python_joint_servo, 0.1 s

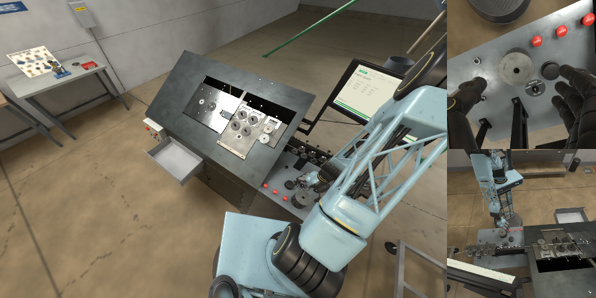R joints 30 41 -2 133 14 6 -82, 448 -239 1056, 1 -1 -100, 80 60 1, 116, tips 0 -71 176, 30 68 178, 0 68 178, -30 68 178. Torso joints 796. Base. Camera 13 215 1940, 60 10 -79, 16 -99 0
arm.servo_j([0.521, 0.710, -0.035, 2.323, 0.242, 0.097, -1.429])
arm.gripper.move(0.116)
arm.move_thumb(0.000, -0.071, 0.176)
arm.move_index(0.030, 0.068, 0.178)
arm.move_middle(0.000, 0.068, 0.178)
arm.move_ring(-0.030, 0.068, 0.178)
torso.move(0.796)
base.move(0.000, 0.000, 0.000)

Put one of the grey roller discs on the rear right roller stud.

arm.servo_j([0.533, 0.763, -0.047, 2.287, 0.283, 0.099, -1.376])
arm.move_thumb(0.000, -0.070, 0.176)
arm.move_index(0.030, 0.069, 0.178)
arm.move_middle(0.000, 0.069, 0.178)
arm.move_ring(-0.030, 0.069, 0.178)
